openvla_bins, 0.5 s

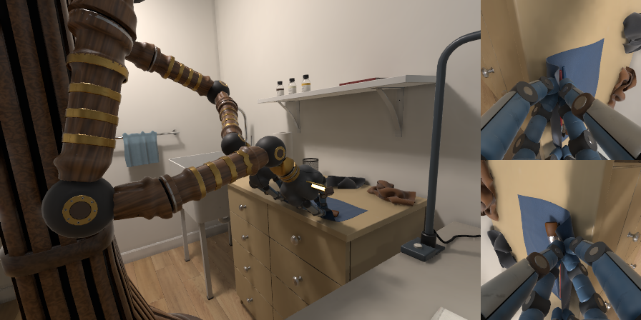R 253 146 762, 63 59 50, -78 45 44, 0, tips 0 -6 182, 14 3 183, 2 12 181, -12 1 185. L 169 124 912, 68 61 40, 11 -63 77, 4, tips 0 9 183, 13 -3 182, 3 -14 180, -9 -2 183. Base. Camera 494, -7 -98 -18

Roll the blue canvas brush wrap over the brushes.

137 121 133 114 123 153 0 128 128 128 128 128 128 128 127 128 129 128 128 137 121 133 113 125 153 0 128 128 128 128 128 128 128 129 127 128 128 129 128 128 128
